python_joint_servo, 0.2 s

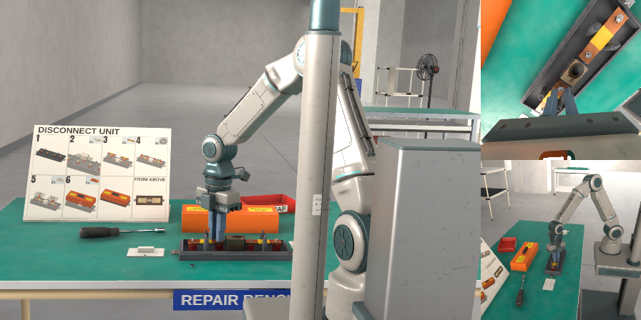R joints -15 25 23 113 -14 44 -85, 431 258 900, 0 0 -100, -75 -66 0, 13. Torso joints 468. Base. Camera -860 358 1339, 98 -12 -18, -11 -99 4
arm.servo_j([-0.270, 0.434, 0.410, 1.980, -0.240, 0.776, -1.475])
arm.gripper.move(0.013)
torso.move(0.468)
base.move(0.000, 0.000, 0.000)

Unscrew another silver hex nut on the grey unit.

arm.servo_j([-0.360, 0.427, 0.297, 1.965, -0.170, 0.775, -1.053])
